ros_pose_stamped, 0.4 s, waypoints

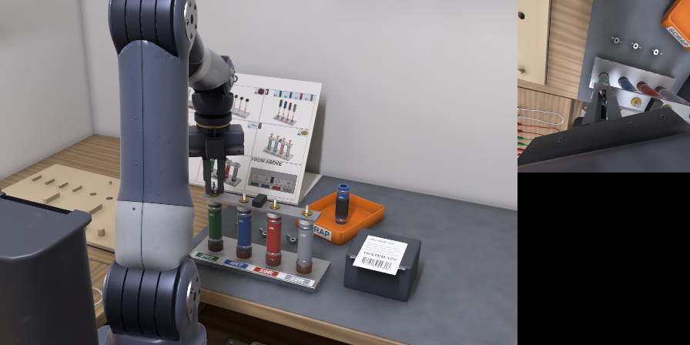R 425 96 154, 0 0 -100, 52 -85 0, 13. Camera -504 -400 652, 84 36 -41, 40 -92 1
pose: {position: {x: 0.4248, y: 0.0959, z: 0.1544}, orientation: {x: -0.962, y: -0.272, z: -0.001, w: 0.001}}
gripper: {position: 0.0128}

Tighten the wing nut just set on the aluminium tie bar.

pose: {position: {x: 0.4250, y: 0.0958, z: 0.1551}, orientation: {x: -0.991, y: 0.135, z: -0.001, w: 0.000}}
gripper: {position: 0.0000}
